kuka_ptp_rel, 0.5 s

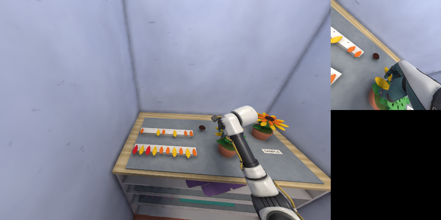R joints 26 37 112 24 -100 22, 497 -418 168, -2 -7 -100, 96 -27 0, 19, tips 15 23 125, 15 71 126, 6 44 74, -10 40 65, -21 39 59. Torso joints 345. Base. Head -10 31. Camera 99 -20 626, 82 -15 -55, -17 -99 0

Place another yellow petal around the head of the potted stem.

PTP_REL {A1 7.00, A2 -7.09, A3 -1.51, A4 -2.82, A5 -4.40, A6 -10.02}
GRIP(18.6)
SET_middle({middle_x -0.5, middle_y -0.1, middle_z 1.2})
